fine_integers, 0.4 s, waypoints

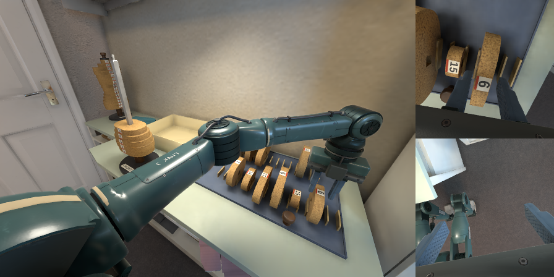R 300 -358 222, 0 0 -100, 0 -100 0, 110. L 541 -42 94, -1 0 -100, 1 -100 0, 36. Base. Head 34 28. Camera 105 51 426, 73 50 -47, 56 -83 0
30047,-35826,22174,31406,-11,-8,11000,54122,-4161,9379,-31368,-231,91,3604,0,0,0,5960,4903

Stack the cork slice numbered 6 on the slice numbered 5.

30046,-35828,22171,31404,-11,-9,11000,54111,-4170,8071,-31318,-102,78,3604,-1,1,0,5988,4903
